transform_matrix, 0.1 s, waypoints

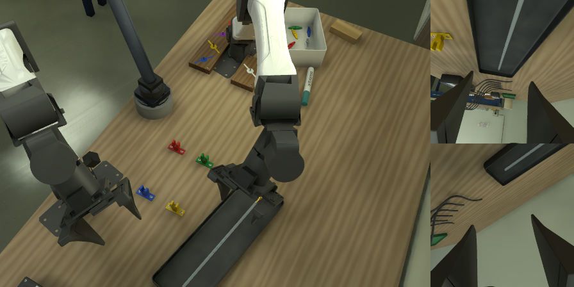R 243 -320 161, 75 -6 -66, 30 92 25, 75. L 374 -126 95, -3 -65 -76, 100 -4 0, 75. Camera 519 -417 827, -32 43 -84, 78 63 3
right matrix: -0.591 0.302 0.748 0.243 0.388 0.919 -0.064 -0.320 -0.707 0.253 -0.660 0.161; gripper: 0.075
left matrix: 0.029 0.999 -0.025 0.374 0.760 -0.038 -0.649 -0.126 -0.650 -0.001 -0.760 0.095; gripper: 0.075

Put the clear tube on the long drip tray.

left matrix: 0.028 0.999 -0.024 0.373 0.760 -0.037 -0.648 -0.121 -0.649 -0.001 -0.761 0.102; gripper: 0.074
